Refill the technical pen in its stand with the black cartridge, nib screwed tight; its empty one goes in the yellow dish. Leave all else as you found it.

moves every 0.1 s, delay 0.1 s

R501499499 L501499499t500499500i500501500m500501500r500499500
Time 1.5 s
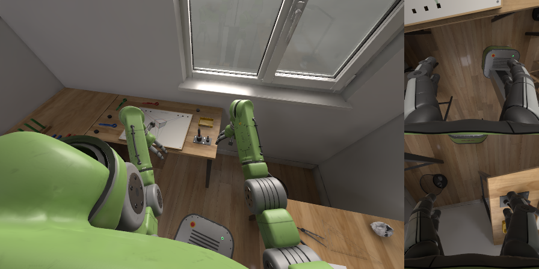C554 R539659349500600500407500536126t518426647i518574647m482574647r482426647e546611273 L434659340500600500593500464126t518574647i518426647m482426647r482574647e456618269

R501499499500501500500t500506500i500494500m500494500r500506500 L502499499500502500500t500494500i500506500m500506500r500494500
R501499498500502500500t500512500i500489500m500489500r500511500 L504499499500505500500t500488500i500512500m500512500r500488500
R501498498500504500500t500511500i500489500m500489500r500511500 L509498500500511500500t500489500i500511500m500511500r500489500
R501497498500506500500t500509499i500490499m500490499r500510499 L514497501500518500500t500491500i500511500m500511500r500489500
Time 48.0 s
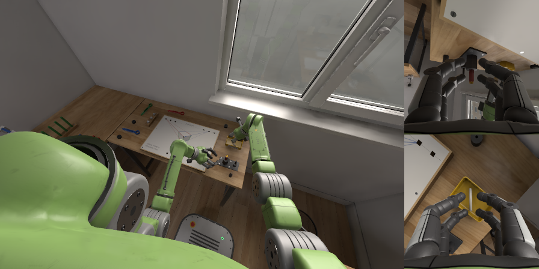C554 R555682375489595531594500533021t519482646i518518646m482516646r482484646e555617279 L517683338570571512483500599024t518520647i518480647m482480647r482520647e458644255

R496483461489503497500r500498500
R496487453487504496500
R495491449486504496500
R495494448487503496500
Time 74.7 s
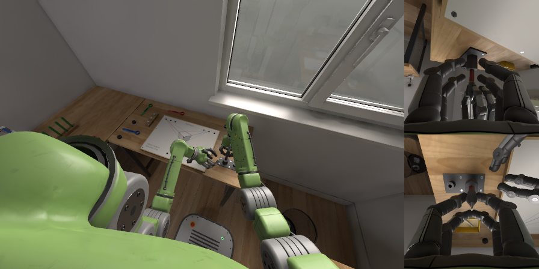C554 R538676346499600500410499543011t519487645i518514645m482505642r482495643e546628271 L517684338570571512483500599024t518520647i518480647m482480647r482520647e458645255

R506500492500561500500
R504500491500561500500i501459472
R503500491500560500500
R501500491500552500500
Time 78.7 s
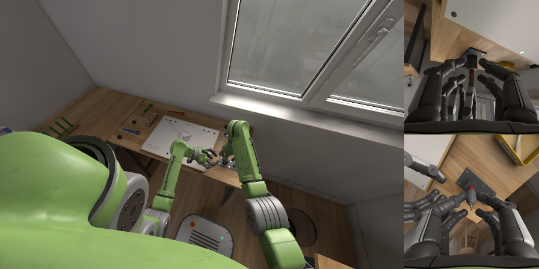C554 R538676338500600500594500534015t519484647i518516647m482514646r482485646e546619261 L517684338570571512483500599024t518520647i518480647m482480647r482520647e458645256

Rt500518491i500473486m500476487r500524488
Rt500528484i500460474m500465476r500535477
Rt500528484i500461474m500470479
Rt500528484i500460474r500529481
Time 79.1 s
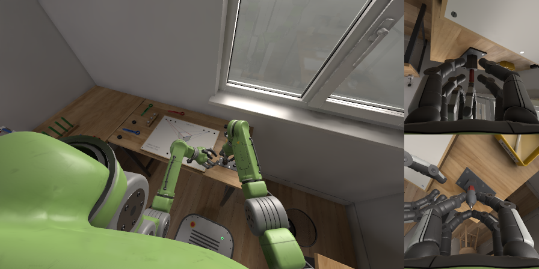C554 R538676338500600500594500535011t519486645i518513646m482505642r482495642e546619261 L517684338570571512483500599024t518520647i518480647m482480647r482520647e458645256

Rt500529484i500459473m500470480r500530480
Rt499529483i500458472m500470479
hold
R500499499500503500500
R498499498500516500500t500530483i500457471m500469478r500531478
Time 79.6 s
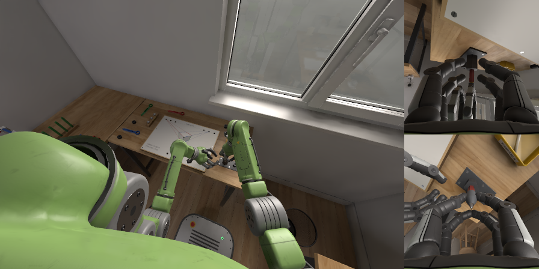C554 R538676338500600500594500534011t518486645i518513646m482504642r482495642e546619261 L517684338570571512483500599024t518520647i518480647m482480647r482520647e458645256

R495500498500531500500
R493500499500546500500
R492500499500555500500
R491500501501559500500
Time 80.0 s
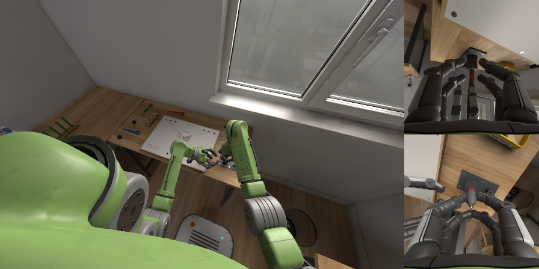C554 R536676338500600500600500496011t518486645i518513646m482504642r482495642e546620262 L517684338570571512483500599024t518520647i518480647m482480647r482520647e458645256

R492500503500560500500
R493500505500561500500
R495499507500561500500
R496499508500561500500
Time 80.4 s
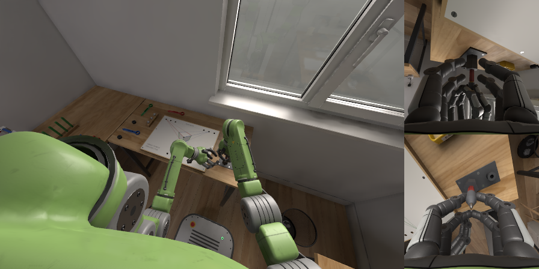C554 R533676339500600500563499422011t518486645i518513646m482504642r482495642e544623264 L517684338570571512483500599024t518520647i518480647m482480647r482520647e458645256

R498500508500561500500
R500500508501561500500
R503500508501561500500
R505499507500561500500
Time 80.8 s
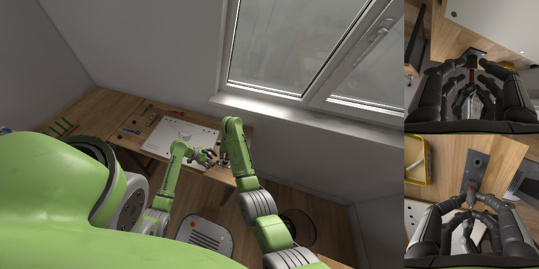C554 R532676343500600500482500402011t518487645i518513646m482504642r482495642e544625268 L517684338570571512483500599024t518520647i518480647m482480647r482520647e458645256

R506499507500561500500
R507499505500560500500
R509499503500560500500
R510500501500561500500
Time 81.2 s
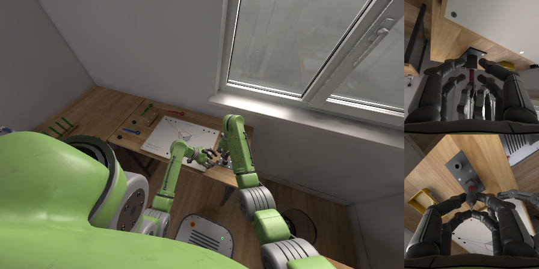C554 R534676346500600499413500450011t518487645i518513646m482504642r482495642e544626271 L517684338570571512483500599024t518520647i518480647m482480647r482520647e458645255

R510500499500561500500t501530482i499457470
R509500497500561500500
R509500496500560499500
R508500493500560499500
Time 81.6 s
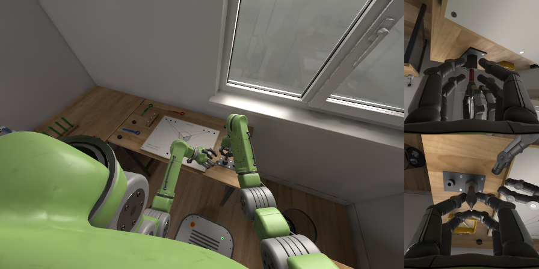C554 R538677346499600500406499533011t519487645i518513646m482504642r482495642e546628271 L517684338570571512483500599024t518520647i518480647m482480647r482520647e458645255

R507500492500561500500
R505500491500561500500
R503500490500559500500
R501500491500552500500
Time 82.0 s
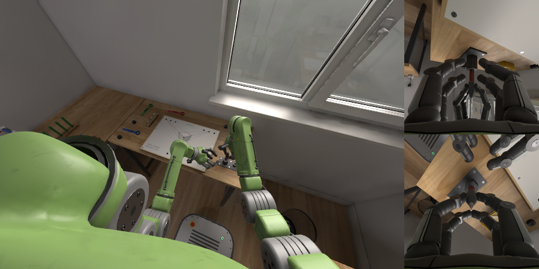C554 R541677344500600500464500593011t519487645i518513646m482504642r482495642e547631269 L517684338570571512483500599024t518520647i518480647m482480647r482520647e458645255

R500500492500542500500t500523488i499465480m500475484r500525485
R500499495500525500500t500508497i500487495m500491496r500509496
Rt500499500i500500501m500500501r500500501
Rt500499500i500501500m500501500r500499500
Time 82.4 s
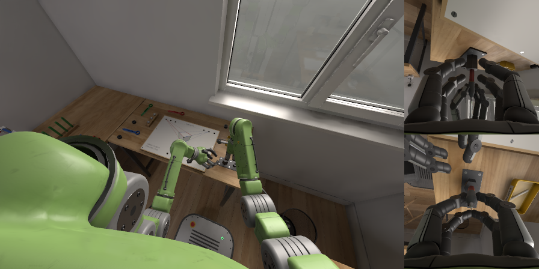C554 R541677341500600500522500598012t519486645i518514646m482505642r482494642e547634266 L517684338570571512483500599024t518520647i518480647m482480647r482520647e458645256

R500499499500498500500t500499499i500501499m500501499r500499499
R500499501500486500500t500499499i500502499m500501499r500499499
R501499503500471500500t500498500m500502500r500498500
R500498506500457500500t500498500i500502500
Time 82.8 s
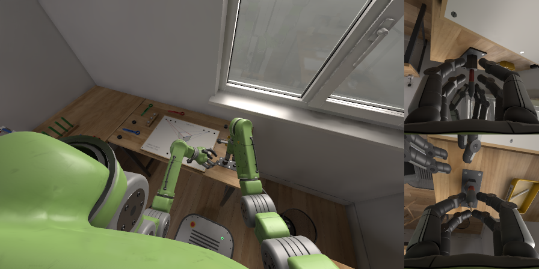C554 R541677341500600500516500599017t519483645i518516646m482507643r482492643e547633266 L517684338570571512483500599024t518520647i518480647m482480647r482520647e458645256

R499499507500448500500i500502500m500505501r500496501
R497499507500444500500t500500501m500507502r500494502
R495499507500443500500t500499501i500502501m500508503r500493503
R494499505501444500500m500507503r500493503
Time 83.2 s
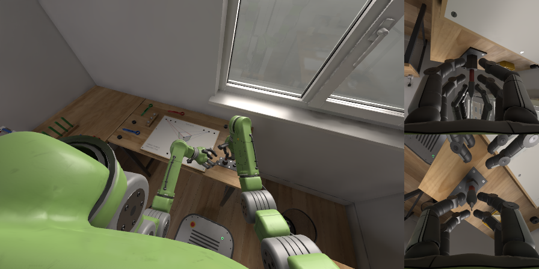C554 R540676344500600500450500587021t519482646i518518646m482512644r482488644e547631269 L517684338570571512483500599024t518520647i518480647m482480647r482520647e458645255

R493499504501444500500m500505502
R492499502500444500500m500503501r500497501e497490502 Le500501501
R492498501500444500500t499499500m500502500r500498500
R492499498500444500500
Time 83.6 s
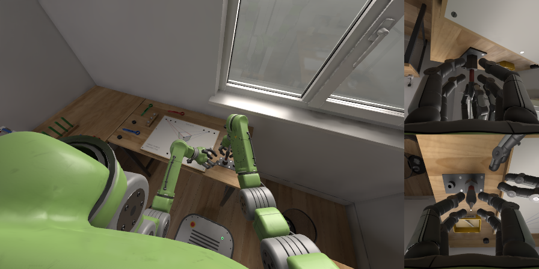C554 R537676346500600500403500525023t519481646i518520647m482518646r482482646e546628271 L517684338570571512483500599024t518520647i518480647m482480647r482520647e458645255

R492500497500444500500
R492499495500443500500
R493499494500443500500
R494499492500444501500
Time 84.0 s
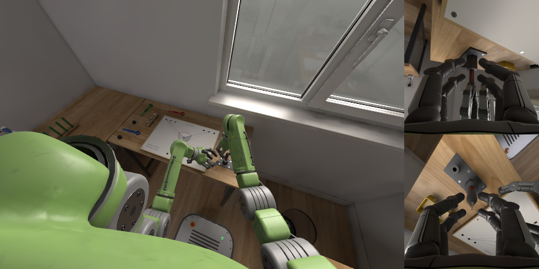C554 R534677346500600499415500447024t518480646i518520647m482520646r482481646e544626270 L517684338570571512483500599024t518520647i518480647m482480647r482520647e458646255

R495499491500444501500
R497499491501444500500
R499500491501445500500
R501500491500451500500
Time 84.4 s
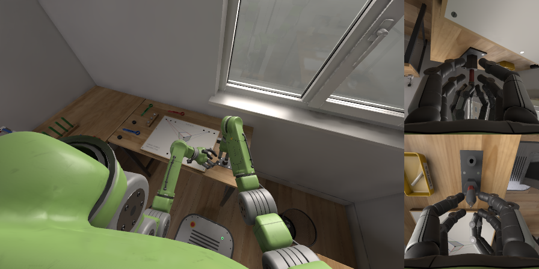C554 R532676343500600500478500402024t518480646i518520647m482520646r482480646e544625267 L517684338570571512483500599024t518520647i518480647m482480647r482520647e458646255

R501499493500460500500t500502500i500496499m500498500r500502500
R501499496500477500500t500504500i500494499m500496500r500504500
Rt500504500m500496500r500504500
R500500499500499500500t500504500i500496500m500496500r500504500
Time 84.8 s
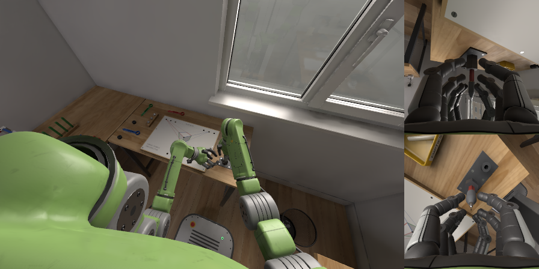C554 R532676341500600500534500406019t518482646i518517646m482518646r482482646e544624265 L517684338570571512483500599024t518520647i518480647m482480647r482520647e458646256

Rt500499500i500501500m500498500r500501500
Rt500511495i500483493m500484493r500516493
Rt500523488i500467481m500469482r500532482
Rt500531482i500458471m500462473r500539473
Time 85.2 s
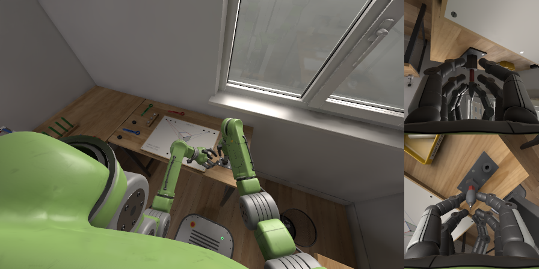C554 R532676340500600500534500406014t518484646i518514646m482511645r482488645e544624265 L517684338570571512483500599024t518520647i518480647m482480647r482520647e458646256

Rm500469478r500531478
Ri500459472m500469478r500531478
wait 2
R500499501500514500500t500532481i500456468m500466475r500534475
R500499503500529500500t500533480i500455467m500465474r500535474
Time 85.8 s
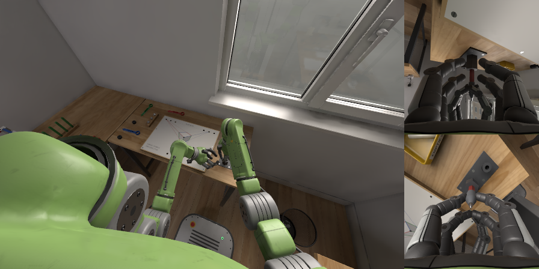C554 R532677340500600500534500406011t518486645i518513645m482505642r482496642e544624265 L517684338570571512483500599024t518520647i518480647m482480647r482520647e458646256

R500499505500542500500i500455466r500535473
R501499506500549500500i500454466m500465473
R502500507500552500500
R504500507500554500500
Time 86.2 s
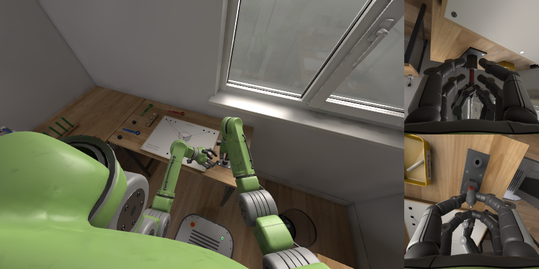C554 R532677343500600500482500402011t518487645i518513645m482505642r482496642e544625267 L517684338570571512483500599024t518520647i518480647m482480647r482520647e458646256

R505499506500554500500
R506499505500554500500
R507499503500554500500
R508499502500553500500
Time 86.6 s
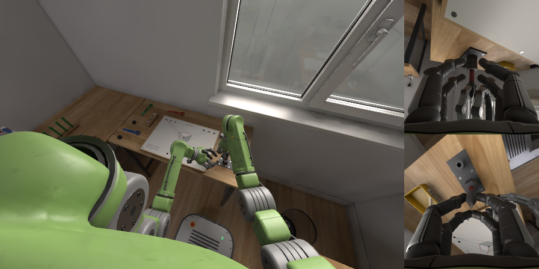C554 R534677346500600499419499441011t518487645i518513645m482505642r482496642e544626270 L517684338570571512483500599024t518520647i518480647m482480647r482520647e458646255

R508499500500553500500
R509499499500554500500
R509500497500554500500
R508500496500554499500
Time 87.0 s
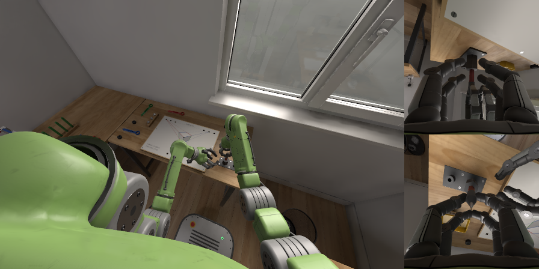C554 R537677346499600500401499513011t518487645i518513645m482505642r482496642e546628271 L517684338570571512483500599024t518520647i518480647m482480647r482520647e458646255

R507500495500554499500
R506500494500551500500
R505500494500540500500
R503499495500529500500
